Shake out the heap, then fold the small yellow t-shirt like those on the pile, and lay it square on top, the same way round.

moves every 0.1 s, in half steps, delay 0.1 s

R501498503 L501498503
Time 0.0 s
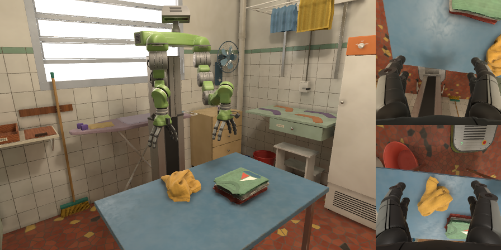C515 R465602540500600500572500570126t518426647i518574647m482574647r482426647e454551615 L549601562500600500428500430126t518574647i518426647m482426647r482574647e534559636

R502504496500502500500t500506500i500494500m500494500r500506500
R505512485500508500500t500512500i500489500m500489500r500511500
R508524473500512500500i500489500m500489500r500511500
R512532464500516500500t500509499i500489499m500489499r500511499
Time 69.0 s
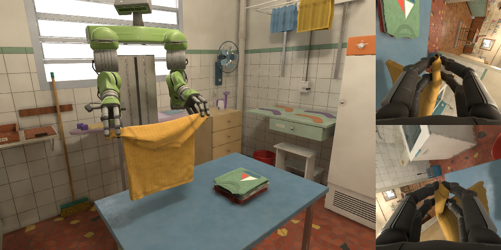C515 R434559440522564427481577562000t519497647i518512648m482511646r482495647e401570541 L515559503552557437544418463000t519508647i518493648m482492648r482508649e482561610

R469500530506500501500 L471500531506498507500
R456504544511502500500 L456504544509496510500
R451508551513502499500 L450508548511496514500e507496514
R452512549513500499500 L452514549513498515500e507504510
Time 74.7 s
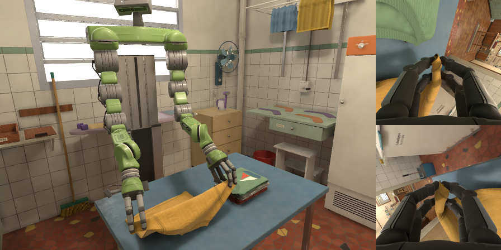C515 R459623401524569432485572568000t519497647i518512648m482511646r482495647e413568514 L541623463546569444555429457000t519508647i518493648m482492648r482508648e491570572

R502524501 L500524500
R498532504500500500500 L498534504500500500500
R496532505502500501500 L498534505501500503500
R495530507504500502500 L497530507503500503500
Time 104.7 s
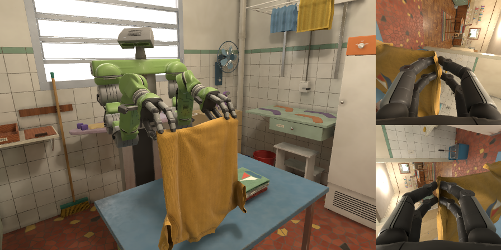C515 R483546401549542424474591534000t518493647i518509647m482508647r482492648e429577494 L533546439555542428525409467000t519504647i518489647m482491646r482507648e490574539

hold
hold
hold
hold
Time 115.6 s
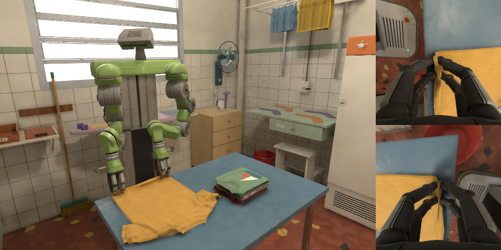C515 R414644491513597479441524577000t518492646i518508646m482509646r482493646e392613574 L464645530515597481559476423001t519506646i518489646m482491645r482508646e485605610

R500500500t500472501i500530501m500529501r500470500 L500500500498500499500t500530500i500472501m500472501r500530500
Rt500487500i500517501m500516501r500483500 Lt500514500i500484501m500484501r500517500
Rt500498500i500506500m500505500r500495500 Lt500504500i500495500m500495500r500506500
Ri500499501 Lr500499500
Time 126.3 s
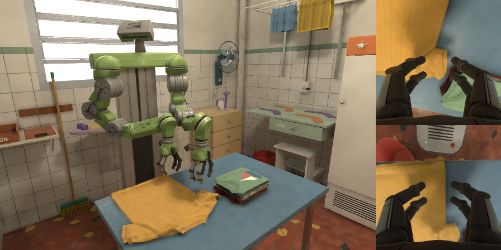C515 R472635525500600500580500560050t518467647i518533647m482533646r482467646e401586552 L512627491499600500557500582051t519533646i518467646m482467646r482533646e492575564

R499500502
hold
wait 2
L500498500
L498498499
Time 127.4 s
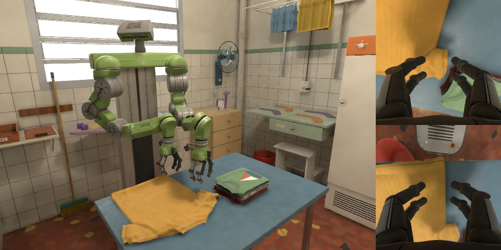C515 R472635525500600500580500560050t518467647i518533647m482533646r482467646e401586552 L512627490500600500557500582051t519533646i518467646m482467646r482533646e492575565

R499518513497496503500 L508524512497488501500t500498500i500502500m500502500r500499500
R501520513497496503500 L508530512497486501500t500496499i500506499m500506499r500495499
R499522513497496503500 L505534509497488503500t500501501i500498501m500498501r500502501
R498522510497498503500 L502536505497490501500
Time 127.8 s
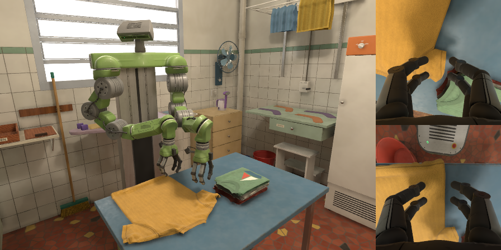C515 R472639527498600498578503562050t518467647i518533647m482533646r482467646e401587552 L513633492499600498550502587039t519528646i518473646m482473646r482528645e492578567

R498522505498498504500 L500538504
R499524502 L498538504
R500524500 L499540502
R499524502 L499540502
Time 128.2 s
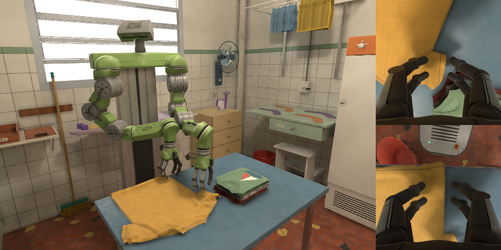C515 R472644528496600497577505563050t518467647i518533647m482533646r482467646e401589552 L514641493499600497547503588041t519529646i518472646m482472646r482529646e492582568

R499520502 L499532502
R499514502 L499524502
R499506502 L499512502
Ri500501500
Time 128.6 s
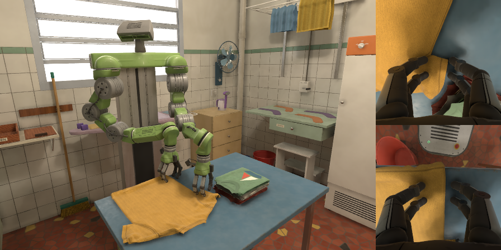C515 R472647528496600497577505563049t518467647i518532647m482533646r482467646e401590552 L514647493499600497547503588041t519529646i518472646m482472646r482529646e492584568

L499502502
Ri500502500
Rt500503500i500498500m500498500r500502500 Lt500498500i500502500m500502500r500498500
Rt500505500i500496500m500496500r500504500 Lt500496500i500504500m500504500r500496500
Rt500505500 Lt500496500
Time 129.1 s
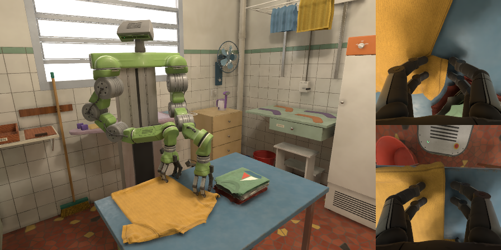C515 R472647528496600497577505563045t518470647i518530646m482532646r482469646e401590552 L514647493499600497547503588037t519526646i518473646m482474646r482527646e492584568

Rt500505500i500496501m500496501r500504501 Lt500496500i500504500m500504500r500496500
Rt500505500i500496501m500496501r500504501 Lt500496500i500504500m500504500r500496500
Rt500505500i500496500m500496500r500505500 Lt500496500i500504500m500504500r500496500
Rt500505500i500495500m500495500r500506500 Lt500496500i500504500m500504500r500496500
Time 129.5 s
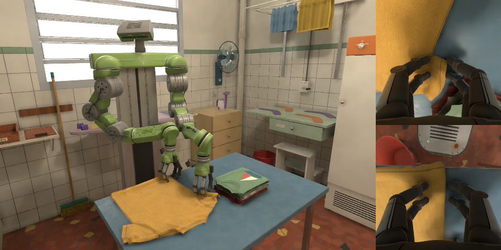C515 R472647528496600497577504563036t518475647i518527647m482529647r482472647e401590552 L514647493499600497547503588029t519522646i518477646m482477646r482523646e492584568

Rt500505500i500494500m500495500r500506500 Lt500496500i500504500m500504500r500496500
Rt500505500m500495500r500506500 Lt500496500i500504500m500504500r500496500
Rt500505500i500495500m500495500r500506500 Lt500496500i500504500m500504500r500496500
Rt500505500i500495500m500495500r500506500 Lt500496500i500504500m500504500r500496500
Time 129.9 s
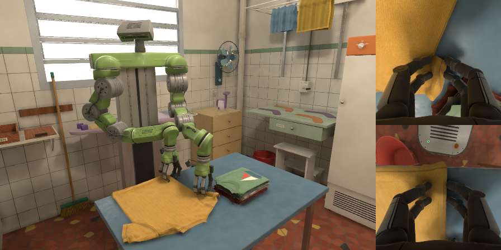C515 R472647528496600497577505563025t518481647i518522647m482523646r482478647e401590552 L514647493499600497547503588020t519517646i518481646m482482646r482518646e492584568

Rt500505500i500495500m500495500r500506500 Lt500496500i500504500m500504500r500496500
Rt500505500i500495500m500495500r500506500 Lt500496500r500496500
Rt500505500i500495500m500495500r500506500 Lt500496501i500504501m500504501r500496501
Rt500505500i500495500m500495500r500506500 Lt500496501r500496501
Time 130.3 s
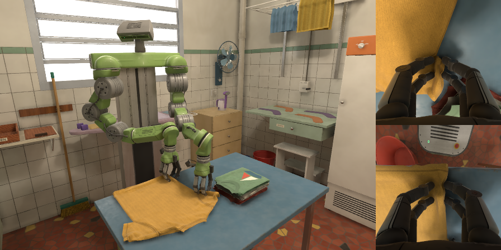C515 R472647528496600497577505563014t518487647i518517647m482518647r482484647e401590552 L514647493499600497547503588012t519513647i518485646m482485646r482514646e492584568

Rt500505500i500495500m500495500r500506500 Lt500495500i500504500m500504500r500496500
Rt500505500i500495500m500495500r500506500 Lt500494500i500505500m500505500r500494500
Rt500505500i500495500m500495500r500506500 Lt500494500i500505500m500505500r500494500
Rt500505500i500495500m500495500r500506500 Lt500494500i500505500m500505500r500494500
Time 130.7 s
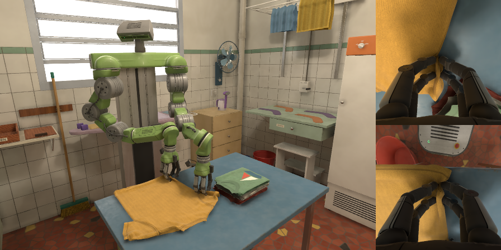C515 R472647528496600497577505563003t518493647i518512647m482512647r482491647e401590552 L514647493499600497547503588003t519507648i518488647m482490647r482509648e492584568

Rt500505500i500494500m500495500r500506500 Lt500493499i500506500m500506500r500493499
Rt500506499i500493499m500494499r500507499 Li500502500r500492499
Rt500502499i500492499m500493499r500507499 Lt500497498i500502499m500505499r500492499
Ri500496498m500493499r500503498 Lt500484492i500519491m500519490r500480490
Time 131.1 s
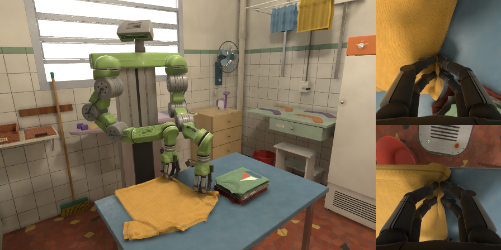C515 R472647528496600497577505563001t518494648i518511649m482510648r482493648e401590552 L514647493499600497547503588002t519506648i518488648m482490648r482507649e492584568

Rm500493499r500502499 Lt500474484i500535479m500535478r500466477
Rt500509496i500488494m500490495r500511495 Lt500466477i500545468m500545466r500456464
Rt500520489i500471484m500474485r500528484
Rt500530481i500458471m500461472r500541471 Lr500457466
Rt500532478i500454466m500457467r500544466
Rm500458468
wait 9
R497498501501500498500 L497492501
R496492500504500495500 L496480500502502501500
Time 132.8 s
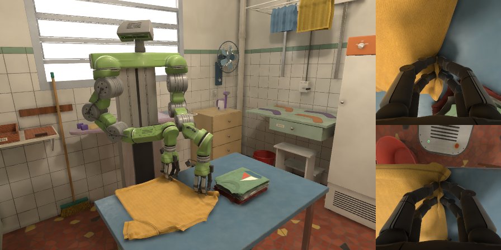C515 R472647528496600497577505563000t518495647i518510647m482509647r482493647e401590552 L514647493499600497547503588000t519504647i518488647m482490648r482506648e492584568

R495484498506502492500 L491466496503506499500
R493476497507502490500 L490456493503508499500
R491474496507502490500 L486454492503508499500
R491476496509502491500 L483454490503508497500
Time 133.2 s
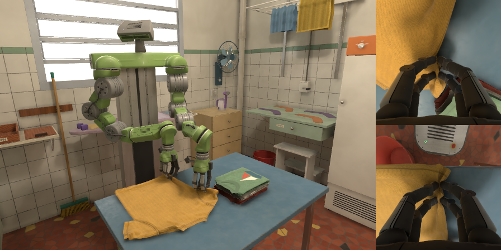C515 R471644527502600501578498563000t518495647i518510648m482509647r482493647e398590553 L512640491499600499550502586000t519504647i518488647m482490648r482506648e492580566

R490478493509502489500 L478458486503512497500e494484480
R484480491510502487500 L473462482503516497500e493484475
R481484487510502487500 L469466476504520495500e490482469
R480484487511502485500 L466470474505522493500
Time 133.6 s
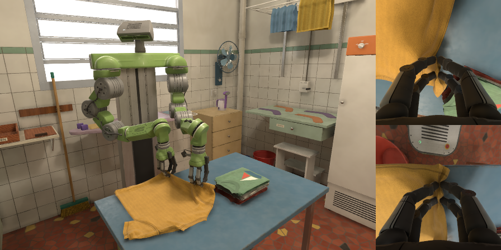C515 R468639525512599509578485561000t518495647i518510648m482509647r482493647e394589555 L507631487502600501560498580000t519504647i518488647m482490648r482506648e490576562

R478488486513500486500 L460478471507524494500
R476490485513500486500 L456480470506524496500
R475494482511502485500 L455490467506524496500
R475498482511502485500 L455498467504524495500
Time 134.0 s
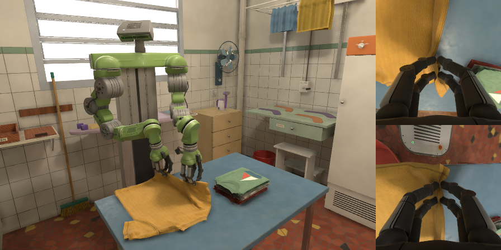C515 R465637522521596516576473559000t518495647i518510648m482509647r482494647e391589558 L500628482506600505571492570000t519504648i518489647m482490647r482506648e487572554

R476502485510500487500 L455506467504524495500
R478504486510500487500r500543467 L455510467506524496500
R478508486510500487500 L458518471506524496500
R480510487510500487500 L462522472506524496500
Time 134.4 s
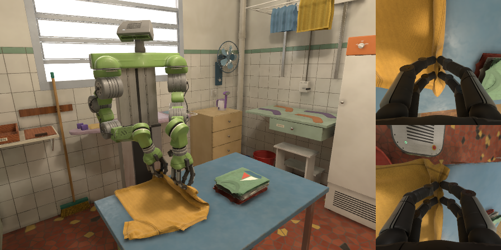C515 R460638518532592524573460555000t518495647i518511648m482509647r482494647e390589561 L489630474511599509583486555000t519504648i518489647m482490647r482506648e482570545

R483512488510500487500 L467524477506522496500
R485512489507500488500 L470524478506518496500
R486512492507500490500 L476526485504514495500
R489512495507500490500t500531479m500457468 L481526487504512495500
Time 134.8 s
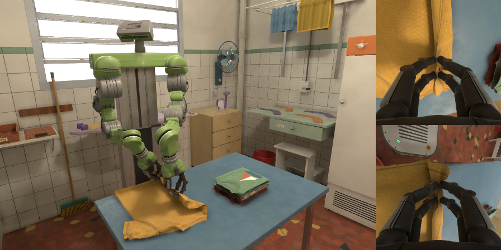C515 R457640516539587529569451553000t518495647i518511648m482509647r482494647e391590562 L484635469515598512588482543000t519504648i518489647m482490647r482506648e478569538

R491512496507500490500 L484526491503512497500
R493512497506500492500 L488524493503512497500
R495510498505500493500 L491520496503510497500
R496506498504500495500 L495514498503506499500
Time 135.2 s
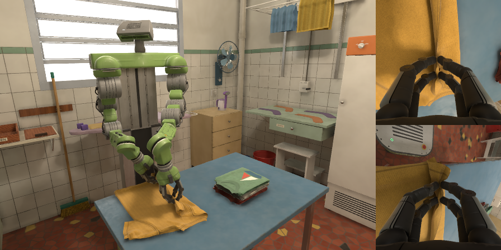C515 R455642515544583534566444551000t518495647i518511648m482509647r482494647e392591562 L481640467518597514591478535000t520504648i518489647m482490647r482506648e476568534

hold
L501500503500502500500
hold
hold
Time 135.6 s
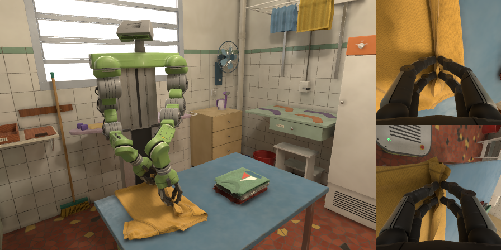C515 R455643514546582535565443550000t518495647i518511648m482509647r482494647e392592562 L480642467519597515592477533000t520504648i518489647m482490647r482506648e475568533

hold
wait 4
R499498502499500502500t500527482i500458471m500461472r500539472 Lt499471481i500541473m500540472r500461471
R499498502497500503500t500510492i500477486m500479487r500519488 L501498503497500501500t499489491i500522487m500522487r500481486
R501498503496500505500t500489499i500502497m500504497r500493498 L501498503497500503500t499510498i500498498m500497497r500507497
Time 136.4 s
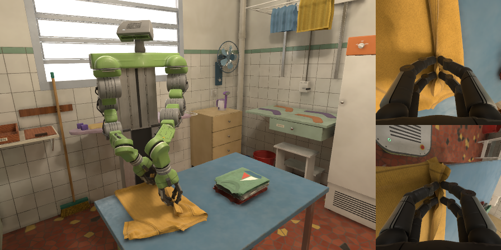C515 R455643514545582535566443550000t518495646i518511648m482509647r482494647e392591562 L480642467519597515592477533000t520505648i518489647m482490647r482506648e475568534

R501498503496500505500t500482500i500512499m500513499r500483500 L500496504496500505500t499518499i500488500m500487499r500516499
R499496502495500507500t500481501i500516500m500515500r500481501 L501496503495500507500t499518500i500484501m500484500r500517500
R499496502495500507500t500488501m500514501r500484501 L501498503i500487501m500486501r500515501
R501496503496500505500t500497500i500506500m500505500r500494500 L501498503498500504500t500504501i500495501m500494501r500506501
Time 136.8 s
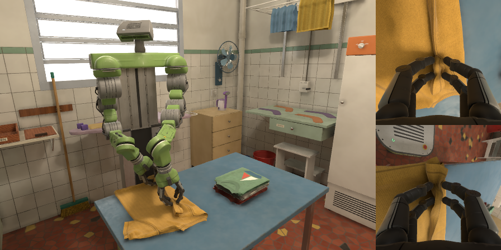C515 R454643514542585532568448552028t518477646i518521646m482521646r482479646e391591562 L480641467516598512592481534028t518522646i518479646m482479646r482521646e477570536

R501496503498500504500t500501500i500501500m500501500r500499500 L499498502498500504500t500499500m500499500r500501500
R499498502i500499500r500502500 L499498502i500501500r500498500
Lm500501500
Rt500501500i500498500m500499500
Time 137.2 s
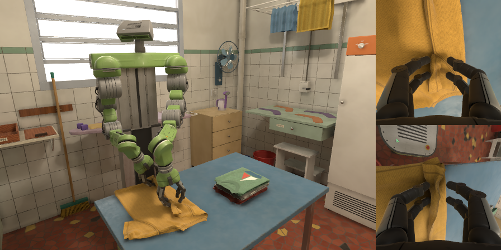C515 R454642514540586531569450552031t518477646i518523646m482524646r482477646e391591562 L480641466514598511593483534030t518523646i518477647m482476646r482523646e477570536

Rt500506499i500491498m500491498r500508498
Rt500501500i500500501m500499500r500500501
Rt500503499i500495499m500495499r500505499
Rt500506498i500492498m500492498r500509498
Rt500505499i500493498m500494499r500508498
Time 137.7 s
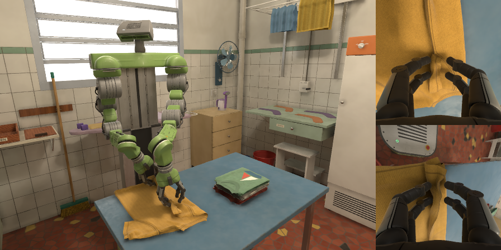C515 R454642514540586531569450552024t518480646i518519646m482519645r482480646e391591562 L480641466514598511593483534030t518523646i518477646m482476646r482523646e477570536

Rt500502500i500497499m500497500r500503499
Rt500500501i500501501m500501501r500499501
Rm500502501
Rt500500501i500502501m500502501r500498501
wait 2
Ri500501501
R499500502497500501500r500499501 L499498502497500501500
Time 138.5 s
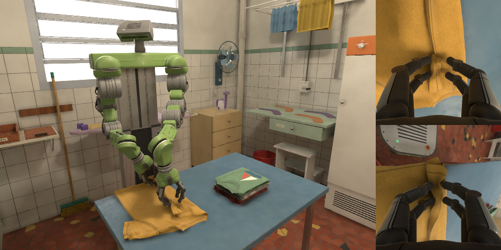C515 R454642514540586531569450552016t518484646i518516646m482516646r482484645e391591562 L480641466514598511593483534030t518523646i518477646m482477646r482523646e477570536

R496500498495500507500 L496500498497500503500
R492502494491500509500 L491504496495498507500
R487502490490500513500 L488504493494498508500
R485504489489500515500t500495500i500505500m500505501r500495500 L486504492491498509500
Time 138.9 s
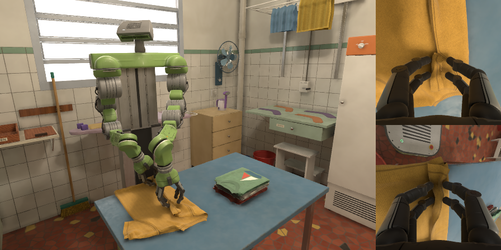C515 R452643513535590527572456555017t518484646i518516646m482516646r482483646e391591562 L478642465510599508593488535030t518523646i518477646m482477646r482523646e477571537

R485500489488500517500t500493500i500507500m500507501r500494500 L485502489491498509500
R487498490486500516500 L484500491491496509500
R489494491486500516500 L483494490491496511500
R488492493488500517500 L484492493493498510500
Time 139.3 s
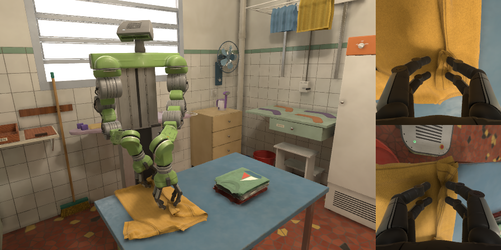C515 R449643510524595518576470558030t518477646i518523646m482523647r482478646e391591562 L475642462503600502593496538030t518523646i518477646m482477646r482523646e478572538

R490486493489500515500 L486486492495500507500
R491484496490500513500 L486482492
R493480495490500513500 L487478494
R494476493491500511500 L487474499
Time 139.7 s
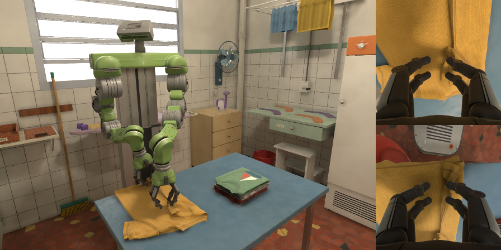C515 R447639507513599510578483560031t518477646i518523646m482523647r482477646e391589561 L471638460500600500593500538030t518523646i518477646m482477646r482523646e477571537

R496474489491500511500 L490470502
R497472481491500511500 L497468507
R501472474493500512500 L501466513
R500472465493502510500 L506466522500504500500
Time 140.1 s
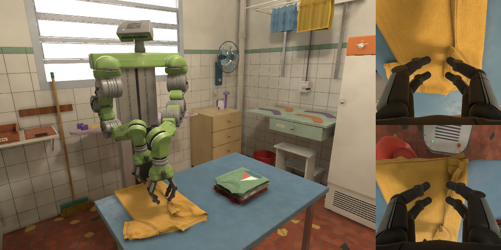C515 R446634502506600505579493560031t518477646i518523646m482523647r482477646e393587558 L470632462500600500593500537030t518523646i518477646m482477646r482523646e476569538

R499476454495504507500 L511468529500512500500e507510525
R499476443496506505500 L517468536500518500500e509516530
R499480432496508505500 L521468542502520501500
R499480423497508503500e538498444 L525468548502522501500
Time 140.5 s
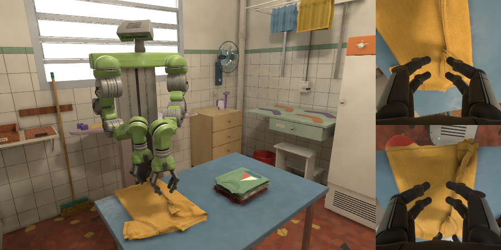C515 R446630491503600502582497557031t518477646i518523646m482523647r482477646e399584550 L473626468500600499596500527030t518523646i518477646m482477646r482523646e478571545

R498486416497508503500 L529470554502522501500
R498486410497508503500 L530472557500522500500
R499490408497508503500 L531476558500524500500
R499494403497510503500 L533478558503526499500
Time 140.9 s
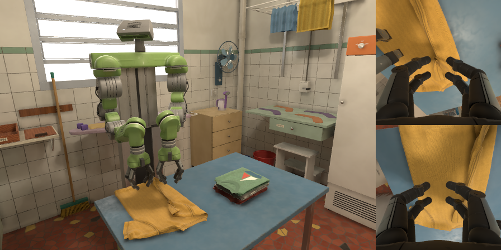C515 R445628470501600501585499552031t518477646i518523646m482523647r482477646e406583536 L480620480500600499600500509030t518523646i518477646m482477646r482523646e481574555

R497498403497512501500 L533480558503526499500
R498500401497512501500 L530484557502528501500
R496504400497512501500 L529486559502530501500
R498506401496514498500 L531488558503530499500
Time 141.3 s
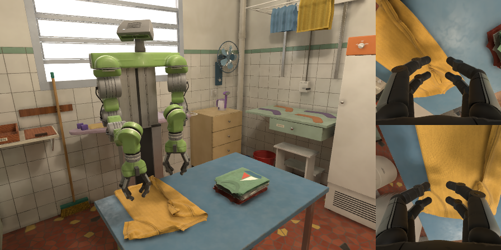C515 R444628449500600502590500544031t518477646i518523646m482523647r482477646e412580519 L486616492500600499599500489030t518523646i518477646m482477646r482523646e483575565

R497506403496514498500 L531490558503530499500
R496506409496512500500 L529492554503528499500
R496506426497510501500 L522492545502522501500
R498506451 L515496531502516501500
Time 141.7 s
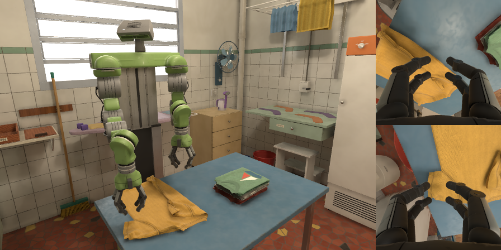C515 R444629433500600501593500537031t518477646i518523646m482523647r482477646e416576504 L491615500500600499596500473030t518523646i518477646m482477646r482523646e484576574

R499502478
hold
L501498503
R503500503498502499500
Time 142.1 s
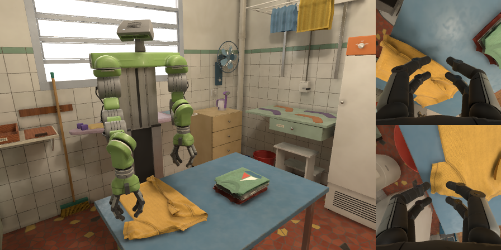C515 R443630430500600501593500537031t518477646i518523646m482523647r482477646e416575501 L492615502500600500595500469030t518523646i518477646m482477646r482523646e485576575

L501498503
hold
hold
R498498504
hold
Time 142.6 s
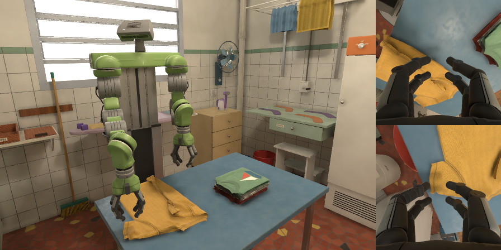C515 R444630430500600500593500536031t518477646i518523646m482523647r482477646e416575502 L492615502500600500595500470030t518523646i518477646m482477646r482523646e485576575

hold
hold
R497504501t500495500i500505500m500505500r500494500
R495512502501502498500t500493500i500507500m500507500r500493500
R491520500502504496500
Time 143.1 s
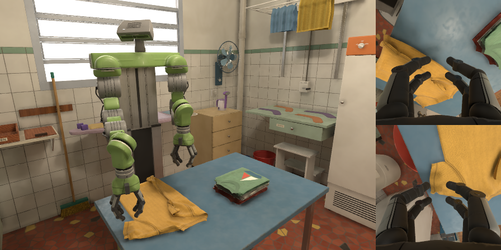C515 R443631430500600500593500536035t518474646i518525646m482525647r482475647e416576502 L492615502500600500595500470030t518523646i518477646m482477646r482523646e485576575

R489526500500506496500
R489528500500506496500
R491530500
R494532499501504498500
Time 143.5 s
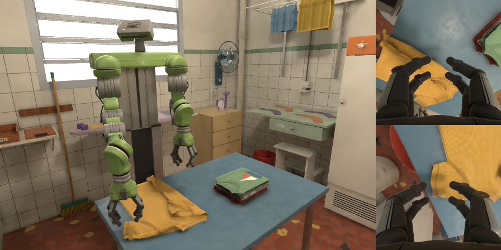C515 R441636429503600501595497532045t518470646i518530646m482530647r482470647e414578502 L492615502500600500595500470030t518523646i518477646m482477646r482523646e485576575

R497532501500502500500
R499534502
R501534503
R501528503
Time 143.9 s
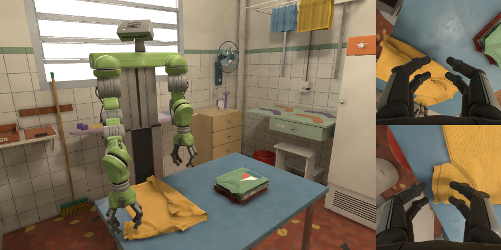C515 R441644429503600502595497531045t518470646i518530646m482530647r482470647e414581501 L492615502500600500595500470030t518523646i518477646m482477646r482523646e485576575

R501520503
R501510503
hold
hold
